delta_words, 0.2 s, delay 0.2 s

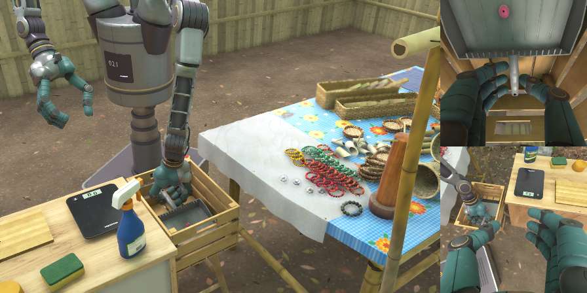R -512 670 1276, 46 74 -49, -73 0 -69, 70, tips 0 -51 232, 37 48 235, 0 48 235, -37 48 235. L -210 1118 1359, -15 96 23, -85 -1 -53, 29, tips 0 29 232, 37 -24 234, 0 -28 235, -37 -27 235. Camera 1668, 1 53 85, 100 -1 0

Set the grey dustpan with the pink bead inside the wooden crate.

R right 0 tipaway 0 open 1t500500500i500500500r500500500 L right 3 up 89 near 6 tipnear 8 tipright 6 open 32t500517500i500482501m500485500r500484500
